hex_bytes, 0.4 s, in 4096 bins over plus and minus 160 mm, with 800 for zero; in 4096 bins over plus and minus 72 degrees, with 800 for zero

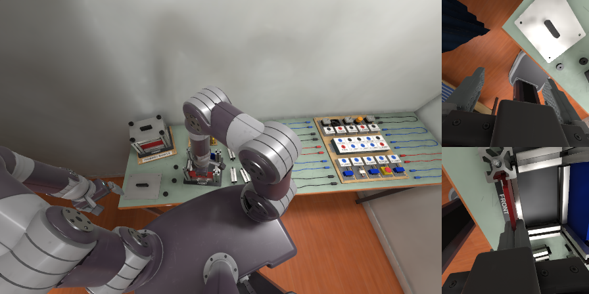R -82 780 300, -3 100 0, 8 1 100, 5. L -439 673 146, -1 100 0, 79 0 61, 94. Base. Camera 889, 0 87 49, 100 0 0

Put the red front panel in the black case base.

8077FE825800800800FF5800800800800800800000800800800
